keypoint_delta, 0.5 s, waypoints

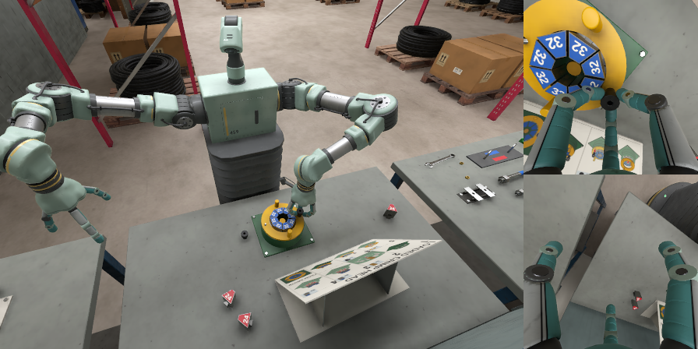R -480 549 347, 0 100 0, 95 0 30, 142, tips 0 -82 147, 71 41 147, -71 41 147. L 146 753 516, 0 100 1, 14 -1 99, 21, tips 0 18 147, 17 -9 145, -17 -9 146. Base. Camera 1702, 0 73 69, 100 0 0

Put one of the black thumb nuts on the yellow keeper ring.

R500500500499501499499501499 L499498498502501503500501493t500503500i503499500m497499500 B500499500
